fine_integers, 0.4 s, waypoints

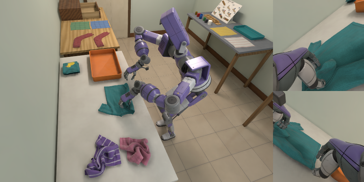R 469 -116 83, 17 0 -98, 98 0 17, 31, tips 15 24 124, 21 70 125, 4 70 125, -12 71 121. L 561 111 25, 0 1 -100, -100 0 0, 42, tips 15 -18 124, 21 -75 125, 4 -75 125, -12 -76 122. Base. Camera 763 932 1034, -23 -66 -71, -96 28 5
46882,-11637,8256,21291,21332,1918,3097,1517,2394,12421,2080,7009,12543,387,6974,12527,-1236,7064,12147,56058,11110,2537,-22205,22159,43,4214,1480,-1806,12413,2100,-7512,12512,398,-7527,12507,-1231,-7589,12169,0,0,0

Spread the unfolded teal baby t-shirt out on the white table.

46881,-11637,8254,21292,21333,1918,3082,1508,2405,12421,2086,7071,12546,384,6969,12530,-1230,7007,12139,56113,11066,3732,-22204,22159,42,4193,1482,-1845,12367,2095,-7481,12509,399,-7556,12483,-1227,-7596,12165,-17,0,0
